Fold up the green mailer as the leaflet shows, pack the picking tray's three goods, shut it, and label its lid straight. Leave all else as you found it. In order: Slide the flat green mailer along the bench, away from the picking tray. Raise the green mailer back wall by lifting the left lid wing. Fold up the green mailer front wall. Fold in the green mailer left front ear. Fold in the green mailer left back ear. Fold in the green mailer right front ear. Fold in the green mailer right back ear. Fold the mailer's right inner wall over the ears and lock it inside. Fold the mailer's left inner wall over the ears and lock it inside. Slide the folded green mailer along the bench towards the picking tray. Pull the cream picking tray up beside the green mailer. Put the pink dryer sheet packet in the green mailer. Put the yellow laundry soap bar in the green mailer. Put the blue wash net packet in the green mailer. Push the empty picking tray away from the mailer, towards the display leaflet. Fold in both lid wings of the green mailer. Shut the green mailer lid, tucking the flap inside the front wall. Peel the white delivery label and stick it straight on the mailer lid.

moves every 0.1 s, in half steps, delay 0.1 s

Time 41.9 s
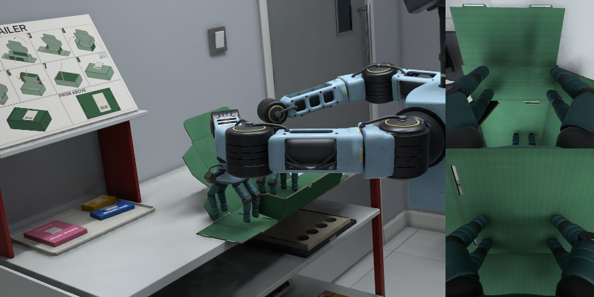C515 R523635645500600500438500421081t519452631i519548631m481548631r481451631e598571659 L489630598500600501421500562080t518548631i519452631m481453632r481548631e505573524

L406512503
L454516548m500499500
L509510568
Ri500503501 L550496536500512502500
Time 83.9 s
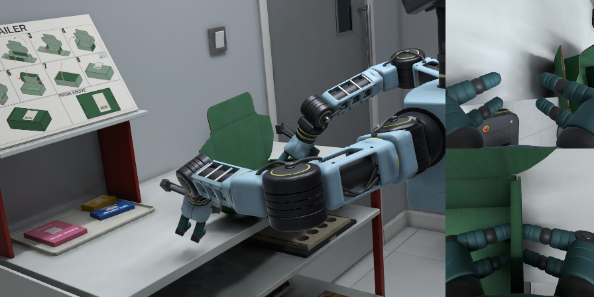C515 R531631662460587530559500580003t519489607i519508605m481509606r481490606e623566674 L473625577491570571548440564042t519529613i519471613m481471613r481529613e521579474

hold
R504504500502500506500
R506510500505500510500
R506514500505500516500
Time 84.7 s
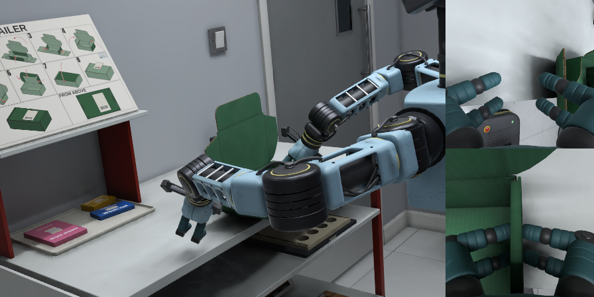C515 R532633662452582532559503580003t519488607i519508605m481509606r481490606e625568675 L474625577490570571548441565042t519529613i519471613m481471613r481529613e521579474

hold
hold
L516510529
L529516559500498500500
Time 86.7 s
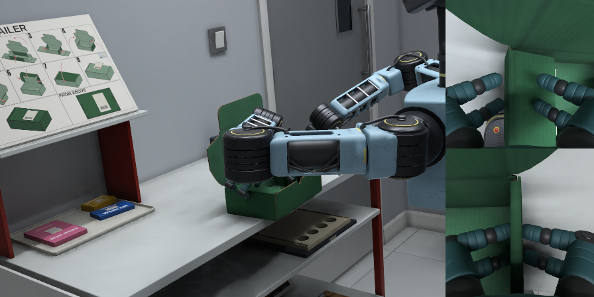C515 R532634662451581532559504581003t519488607i519508605m481509606r481490606e625568675 L500625618469585542558482579037t519526610i519473611m481474611r481525609e505573521

L500536498485500511500t500500499i500501499m500501499r500501501
L498534498486500509500t500496500i500503499m500503499r500500501
L498526496488500509500t500495500i500506499m500506499r500501501
L496520494492500506500t500495500i500505499m500506499
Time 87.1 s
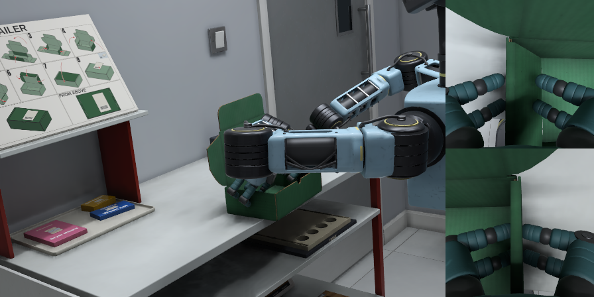C515 R532634662451581532559504581003t519488607i519508605m481509606r481490606e625568675 L500631618463587534559494580031t519523609i519476610m481476610r481525609e505574526

L496512492494500506500t500499499i500502498m500502498r500497499
L496510492494500504500t500498497i500506496m500506496r500492496
L496506492t500494494i500511492m500511492r500485492
L496504492496500502500t500489492i500517488m500516488r500481488
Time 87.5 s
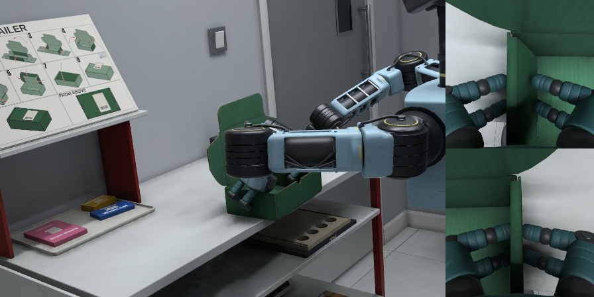C515 R532634662451581532559504581003t519488607i519508605m481509606r481490606e625568675 L499633617460587530559499581021t518519607i519482607m481482607r481522608e505574527

L498500492
Li500512491m500512491r500484489
L500500494t500495495m500510492
L498500494i500510492r500486491
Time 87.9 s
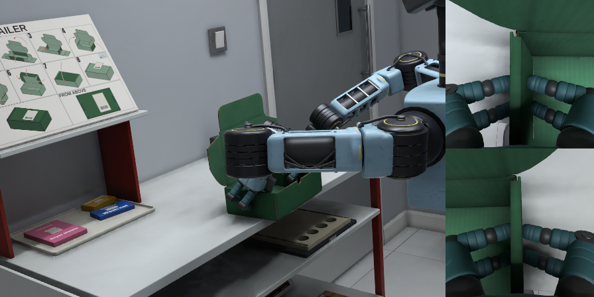C515 R532634662451581532559504581003t519488607i519508605m481509606r481490606e625568675 L498634616460587530559499581010t519513606i519487605m481487605r481517606e505574526

Lm500509493r500488492
Lm500508494r500489493
Li500508493
Li500507494
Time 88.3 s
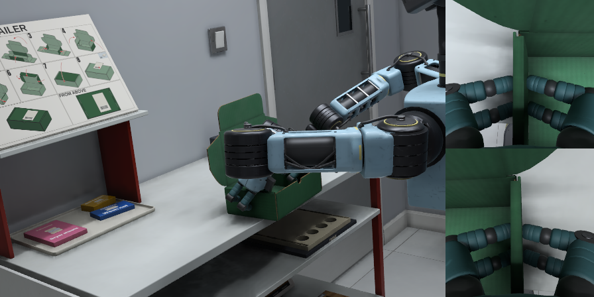C515 R532634662451581532559504581003t519488607i519508605m481509606r481490606e625568675 L498634616460587530559500581008t519513606i519489604m481489604r481515605e505574526

L502498498500500500500
Lm500506495r500491494
hold
hold
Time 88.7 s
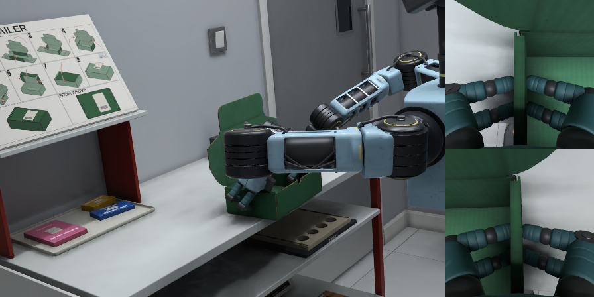C515 R532634662451581532559503581003t519488607i519508605m481509606r481490606e625568675 L498634616460587530559500581007t519513606i519489604m481489604r481514605e505574526

hold
hold
Lt500496495
hold
hold
hold
Lr500492495
hold
hold
Lt500496494
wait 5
Lt500498497i500504497m500504497r500495497
Lt500500499i500501500m500501500r500499500
Lt500502500i500498500m500498500r500502500
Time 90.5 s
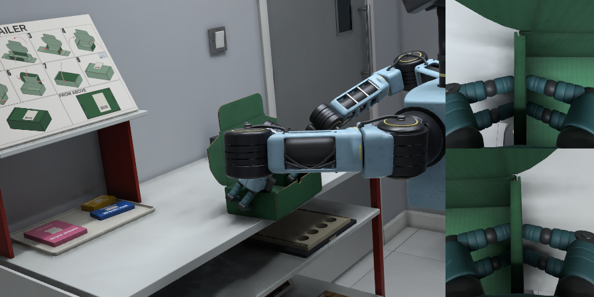C515 R532634662451581532559503581003t519488607i519508605m481509606r481490606e625568675 L498634616460587530559500581008t519513606i519489605m481489604r481514605e505574526

L502496498t500503500i500497500m500497500r500503500
hold
hold
hold
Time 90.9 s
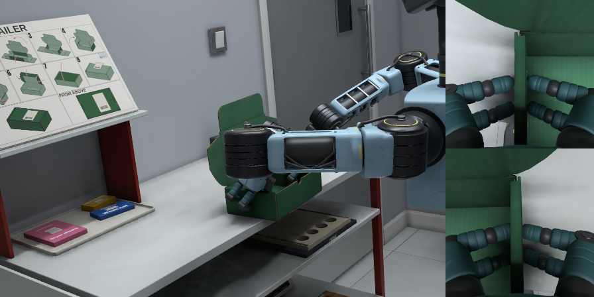C515 R532634662451581532559503581003t519488607i519508605m481509606r481490606e625568675 L498634616460587530559500581014t519516607i519486605m481486604r481517605e505574525

Lt500502501i500497502m500497502r500500502
L502502498496500496500i500496503m500496503r500501502
L508506494487500485500t500503502i500495504m500495504r500502503
L512508491483500477500
L512506493
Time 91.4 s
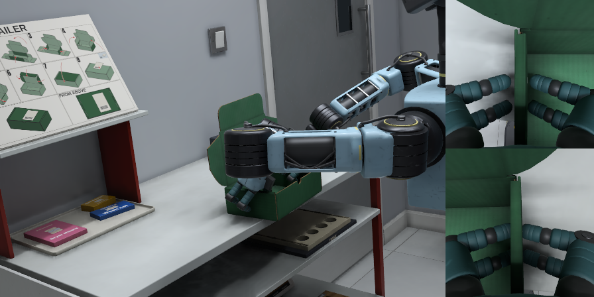C515 R532634662451581532559503581003t519488607i519508605m481509606r481490606e625568675 L499634615464590526559500581020t519519608i519482608m481482607r481518608e505574526

Lr500501501
L504500498m500499501
Lt500495501i500505501m500504501r500496501
Li500505500
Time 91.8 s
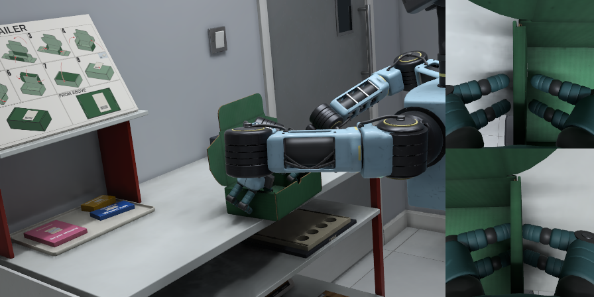C515 R532634662451581532559503581003t519488607i519508605m481509606r481490606e625568675 L500635615470593522559500581021t519518609i519482609m481481609r481519609e505574527

Lt500495500i500505500m500505500r500495500
Lt500495500i500505500m500505500r500499500
Lt500500499i500505500m500505500r500500499
Li500505500m500505500
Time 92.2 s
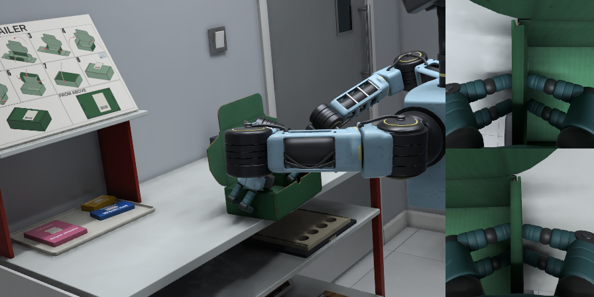C515 R532634662451581532559504581003t519488607i519508605m481509606r481490606e625568675 L500635615469593522559500581011t519514610i519487609m481487609r481516610e505574527

Lt500497498i500502498m500502498r500496498
Lt500491495i500508493m500508493r500488493
Lt500487491i500514487m500514487r500481486
Lt500486489i500517484m500517484r500480483
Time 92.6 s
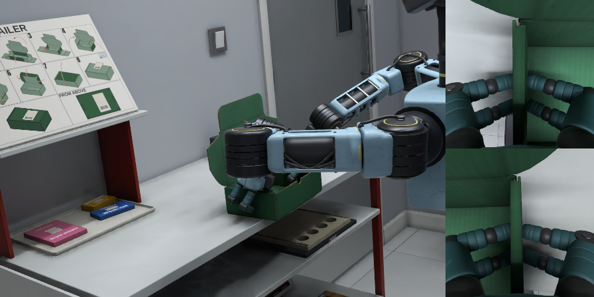C515 R532634662451581532559503581003t519488607i519508605m481509606r481490606e625568675 L500635615469593522559500581004t519511607i519491607m481491607r481511607e505574527

Lt500490492i500515488m500514488r500486488
hold
Lt500491493m500514489
hold
L502496498
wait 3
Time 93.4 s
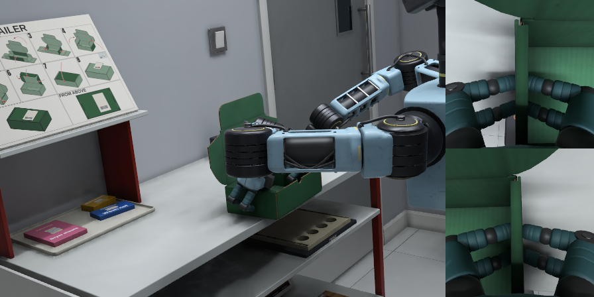C515 R532634662451581532559504581003t519488607i519508604m481509606r481490606e626568675 L500635615469593522559500581003t519510607i519491606m481491606r481510606e505574527

hold
Ri500487485m500487489r500514487
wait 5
L500496498t500491494i500514489r500486487
hold
hold
R502500498502500500500 L502498498
hold
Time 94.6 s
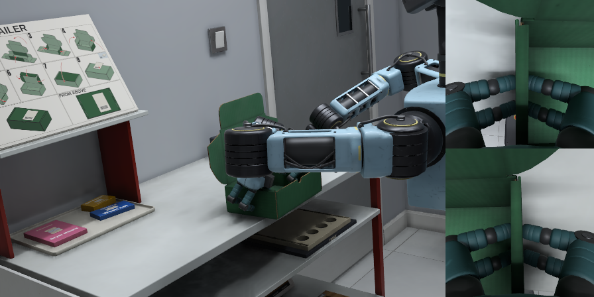C515 R532634662451581532559504580003t519489607i519508605m481509606r481490606e625568675 L500635615469593522559500581003t519510607i519491607m481491606r481510606e505574527

Lt500492495i500512491m500512492r500488489
Lt500497498i500505497m500505497r500494496
Lt500501500i500499500m500499500r500501500
Lt500503500i500497500m500497500r500503500
Lm500498499
Li500499499r500501499
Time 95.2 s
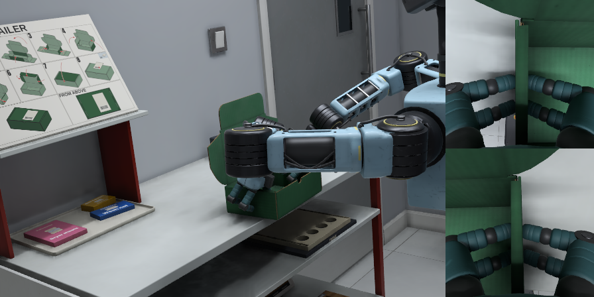C515 R532634662451581532559503581003t519489607i519508605m481509606r481490606e625568675 L500635614469593522559500581008t519513608i519489607m481489607r481513607e505574527

hold
hold
hold
L496496502507500510500
L488492507515500521500
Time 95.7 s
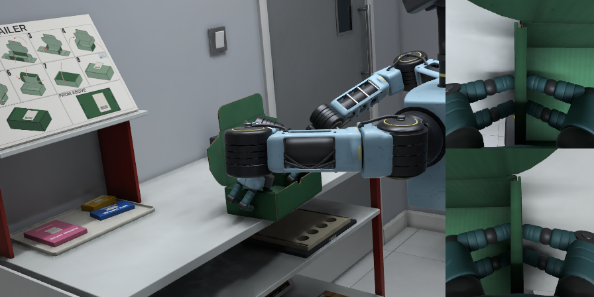C515 R532634662451581532559503581003t519489607i519508604m481509606r481490606e625568675 L500635615468592523559500581010t519514608i519488607m481488606r481514606e505574527

L483488511524500531500
L481486513528500535500
L487494511521500529500
L492506506513500517500r500499500
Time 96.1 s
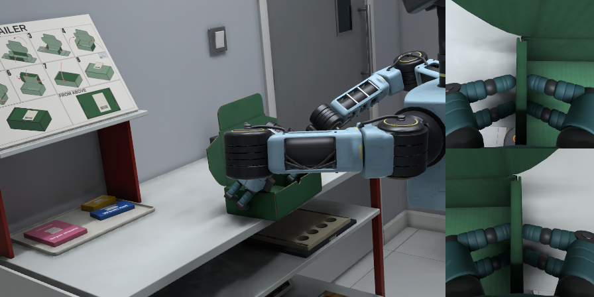C515 R532634662451581533559503580003t519489607i519508604m481509606r481490606e625568675 L496632617452580535559500581010t519514608i519488607m481488606r481514606e505574525

L498518502506500508500
L500522500
L500522498
L500524498t500503500i500496500m500496500r500503500
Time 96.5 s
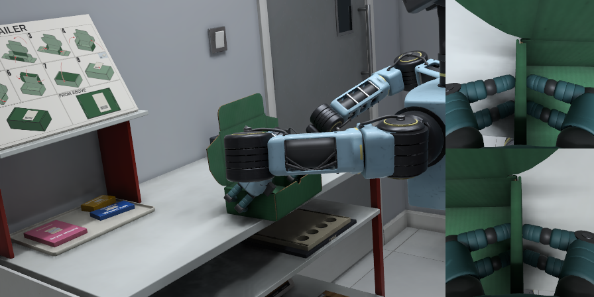C515 R532634662451581533559503580003t519489607i519508604m481509606r481490606e625568675 L496634617450579537559499581010t519514608i519488607m481488606r481513606e505576525

Lt500507501i500491502m500490502r500509502
Lt500507501
Lt500505501i500494502r500506502
Li500497501m500497501
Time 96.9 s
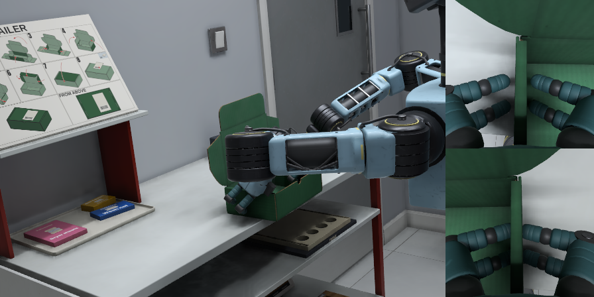C515 R532634662451581533559503580003t519489607i519508604m481509606r481490606e625568675 L496635617452580536559499581023t519520608i519481608m481480608r481520608e505576525

Li500498501
L496518498505500510500t500502501i500497501m500498501r500502501
L496514498t500502500i500498500
L496508498r500501500
L496498500e500496498
L496488500e500492498
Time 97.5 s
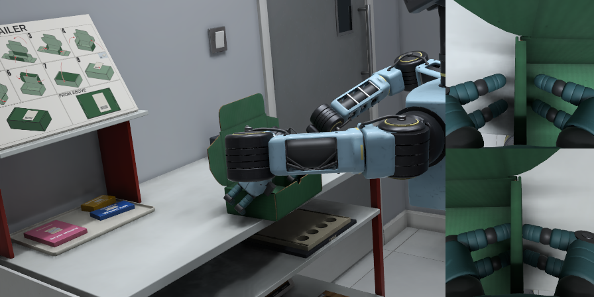C515 R532634662451581533559503580003t519489607i519508604m481509606r481490606e625568675 L496634617452580536559500581030t519523609i519477609m481477609r481523609e505576525

L498486500e500492498
hold
L502494498
L502496498
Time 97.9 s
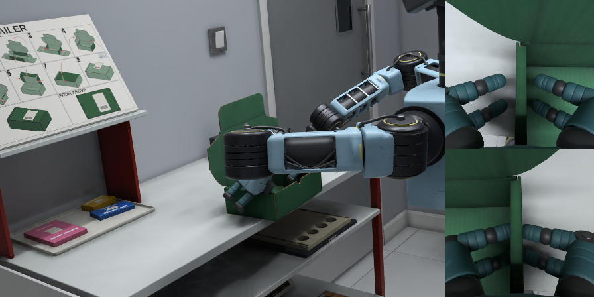C515 R532634662451581532559503581003t519489607i519508604m481509606r481490606e625568675 L495633618450578537559500581030t519523609i519477609m481477609r481523609e505574525

hold
L502498498500500500500
L506494496496500494500
L510490493491500486500
L512484491487500483500
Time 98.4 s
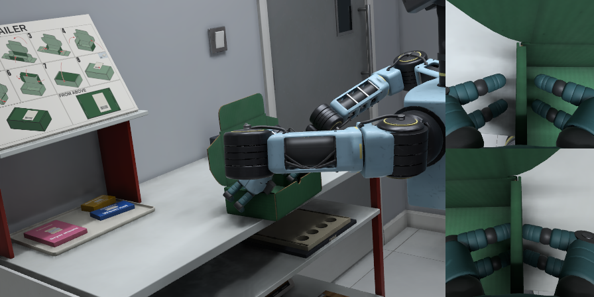C515 R532634662451581532559503581003t519489607i519508604m481509606r481490606e625568675 L496632617451579536559500581030t519523609i519477609m481477609r481523609e505574524

L513480489485500481500
L510448492489500485500
L506408494493498490500t500503501i500497501m500497501r500503501
R508496502500502500500 L499388478495486490500t500505504i500495504m500495504r500506504
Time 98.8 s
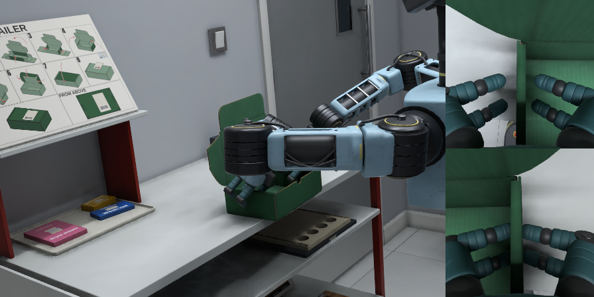C515 R532634662451581532559503581003t519489607i519508604m481509606r481490606e625568675 L498628616459586530559500581030t519523609i519477609m481477609r481523609e505571525

R514494507500504500500 L492394454493470484500m500495503
R523492515500506500500 L484416427491452476500r500503502
R529494521 L479434405488438469500
R533498524502506500500 L476446391486428465500i500499500e504478462
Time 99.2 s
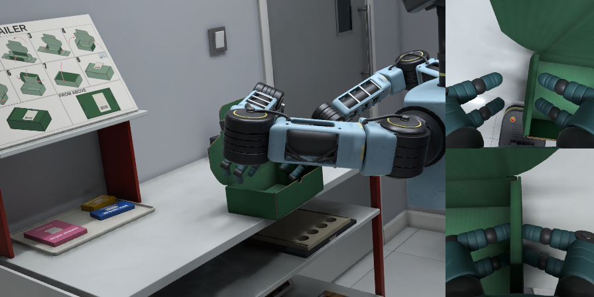C515 R534633664452581533561504579003t519488607i519508604m481509606r481490606e629567676 L496609607464591520542497591040t519528613i519473613m481472612r481528612e506564519

R533500526 L474450387486426463500e506480458
R525500519500504498500 L482464415489444473500
R514500509 L490480452493468484500
R506498502500502500500
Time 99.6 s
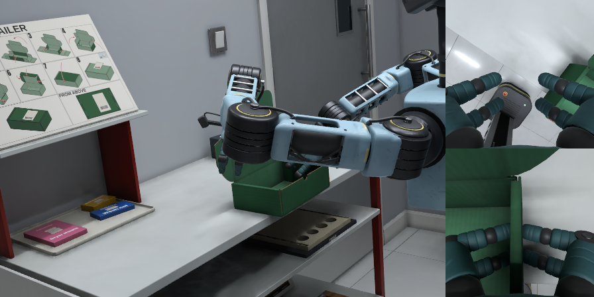C515 R539633668453581535563503578003t519488607i519508604m481509606r481490606e633568677 L493602590478598503505498600041t519528613i519472613m481472612r481528612e507561513

R502500502
L502500500
hold
R502498498
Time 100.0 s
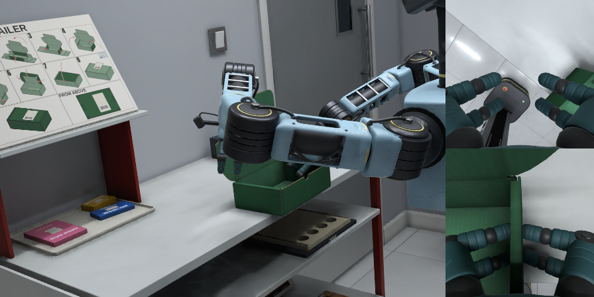C515 R539633668453581535563503577003t519488607i519508604m481509606r481490606e634568677 L492601589480598501502499600041t519528613i519472613m481472612r481528612e507561513

B505502499
B515507498
B528513497
B539518495
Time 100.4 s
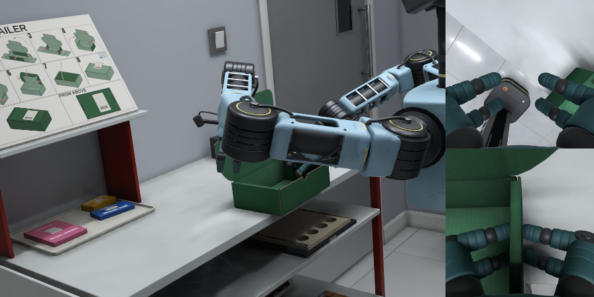C515 R538633669453581535563504577003t519488607i519508604m481509606r481490606e631568678 L491601590479598501502499600041t519528613i519472613m481472612r481528612e504561514

B546521494
B549523494
B547522495
B541519495
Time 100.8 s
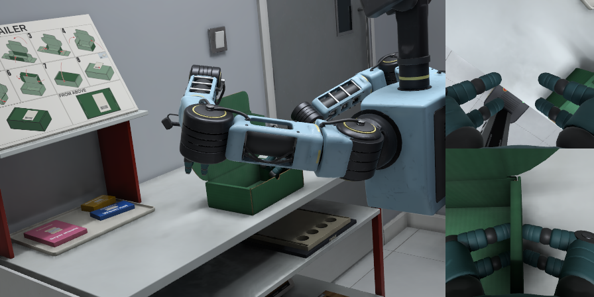C515 R519634675454581536565503576003t519488607i519508604m481509606r481490606e614568682 L470602597480598501504500600041t519528613i519472613m481472612r481528612e484561521

B533515496
B521510497
B509504499
hold
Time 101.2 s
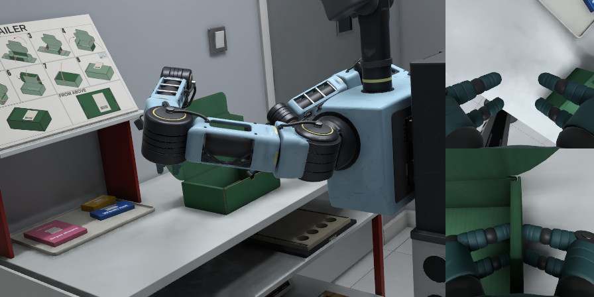C515 R504634680454581536566503575003t519488607i519508604m481509606r481490606e600568686 L455602602480598501505500600041t519528613i519472613m481472612r481528612e468561526

hold
hold
hold
hold
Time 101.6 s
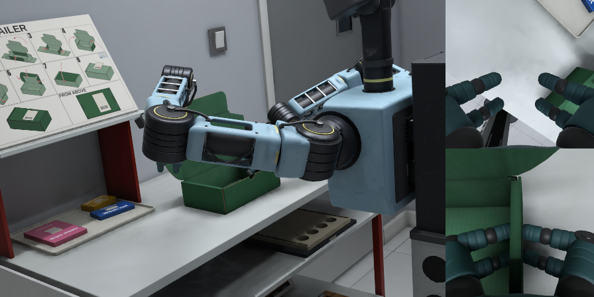C515 R506633680454581536566504575003t519488607i519508604m481509606r481490606e600568686 L456601602479598502505499600041t519528613i519472613m481472612r481528612e468561526

hold
hold
Lm500499501r500501501
Lt500506507i500494507m500494507r500506507
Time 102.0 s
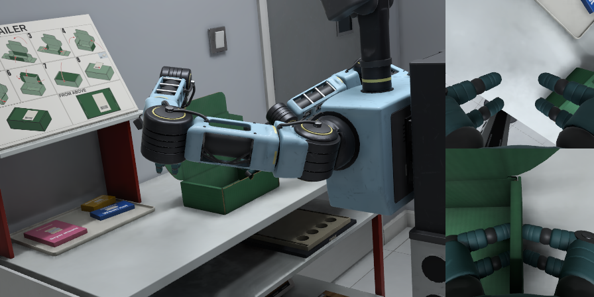C515 R505633680454581536566503575003t519488607i519508604m481509606r481490606e600568686 L456601602479598501505500600041t519528613i519472613m481472612r481528612e468561526

Lt500518516i500482516m500482516r500518516
Lt500530517i500470518m500470518r500530518
Lt500529511i500469512m500469512r500531512
Lt500518504i500479505m500479505r500521505
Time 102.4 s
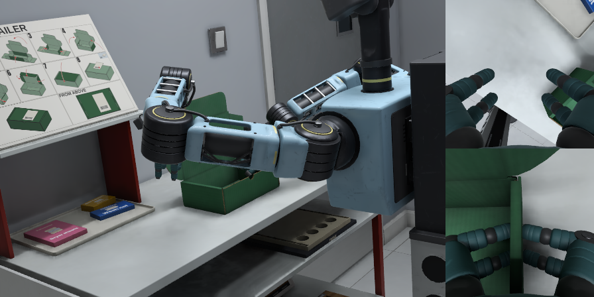C515 R505633680454581536566503575003t519488607i519508604m481509606r481490606e600568686 L456601602479598501505500600086t519552630i519450629m481450629r481550629e468561526

Lt500509500i500489500m500489500r500511500
hold
hold
Rt500507497i500487490m500487491r500514490
Rt500501506i500494501m500495503r500509501
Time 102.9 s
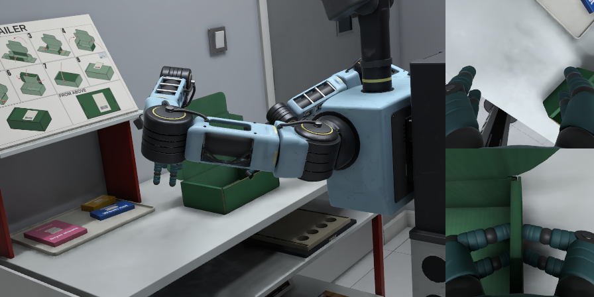C515 R505633680454581536566503575003t519488607i519508604m481509606r481490606e600568686 L456601602479598501505500600112t519566631i519435631m481435631r481565631e468561526

Rt500484520i500513522m500514522r500488521
Rt500462524i500542528m500542526r500459526
Rt500451516i500556520m500551519r500450519
Ri500546507
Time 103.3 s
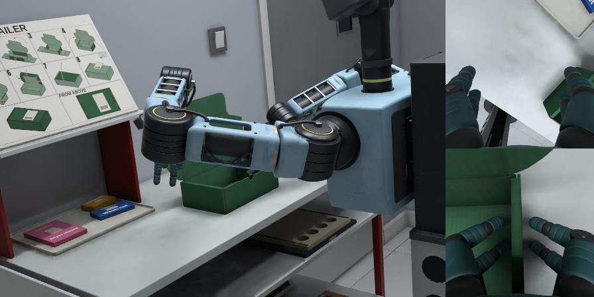C515 R505632680454581537566504575069t519454633i519539633m481540633r481465632e600568686 L456601602479598502505499600112t519566631i519434631m481434631r481565631e468561526

Rr500472499
Rt500492498i500511497m500513497r500481496
Rt500496499m500509498r500487497
R504494500t500505499i500494500m500497499r500504499 L492500500504494500500t500493500i500508500m500508500r500492500
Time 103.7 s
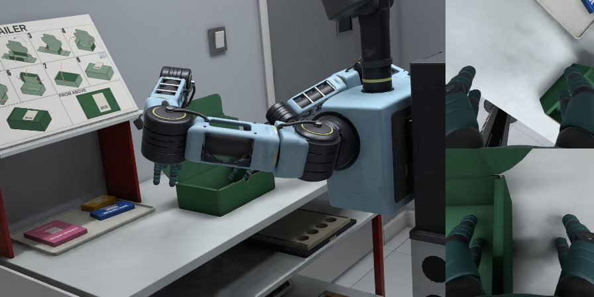C515 R505633680454581537566503575112t519434631i519565631m481564632r481435631e600568686 L456602602480598501505500600112t519566631i519434631m481434631r481565631e468561526

R508466496t500511500i500488500m500489500r500512500 L458500508518474501500t500492501i500506502m500506502r500494502
R513434489t500511500i500488500r500501500 L421504514532450500500t500487503i500521504m500521504r500479504
R515414487t500511499i500489499m500490499r500494499 L395506513542434500500t500496500i500504500m500504500r500496500
R518410491500498498500t500510499i500489499m500490499 L386508510546428502500i500500498m500500498r500500498
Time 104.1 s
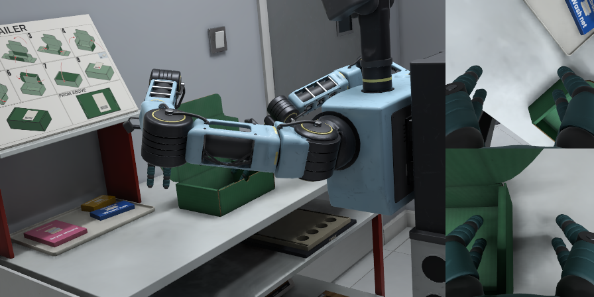C515 R507624679454581537566503575089t519447631i519553631m481553632r481438631e603565686 L444602605478597511481485597090t519555633i519448634m481448634r481552634e468563524

R524412503495488490500t500511500i500489500m500490500 L388510506546428504500t500501498i500496497m500496497r500504497
R529414515491476482500t500512500i500488500m500489500r500499500 L390512506546428504500i500501500m500501500r500499500
R535414526489468475500t500512500i500487500m500488500 L394518511544432504500t500486502i500522502m500522502r500478502
R538416532489464473500t500512500i500488500m500489500 L399526519542440504500t500499500i500502500m500502500r500498500
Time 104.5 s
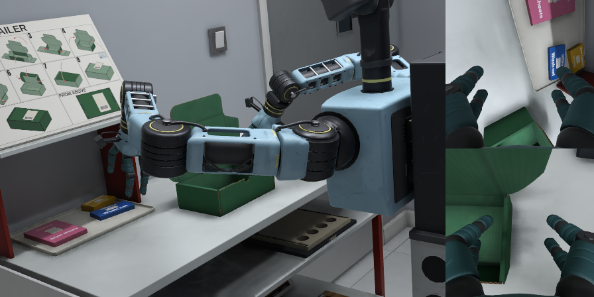C515 R511611680456585530559501581065t519460631i519541631m481543631r481434631e607561686 L427604606471593524447464577094t519555631i519446632m481446632r481554632e467566522

R538416534486462471500t500512500i500488500m500489500 L406538533532462506500t500491500i500513500m500513500r500487500
R538418534486460471500t500512500i500488500m500488500e504474492 L412548545521482511500t500506498i500490498m500490498r500510498
R538418534486460471500t500505500i500494500m500488500 L417556558513494513500
R534424532489462473500t500505500i500495500m500494500 L427554560509498512500
